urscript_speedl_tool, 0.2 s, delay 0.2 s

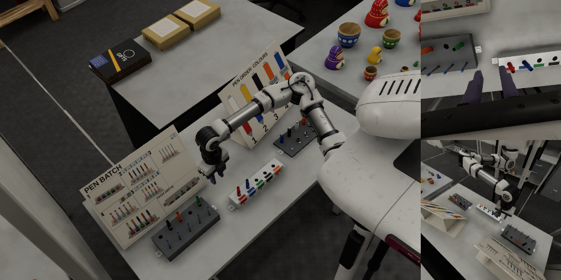R -128 1178 796, 1 100 0, 69 -1 73, 30. Base. Camera 1362, -10 77 63, 99 13 0

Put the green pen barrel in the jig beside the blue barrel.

speedl(in_tool([0.075, -0.130, 0.130, 0.00, 0.00, 0.00]), a=5)
rq_move(186)
set_base([0.000, 0.000, 0.00])
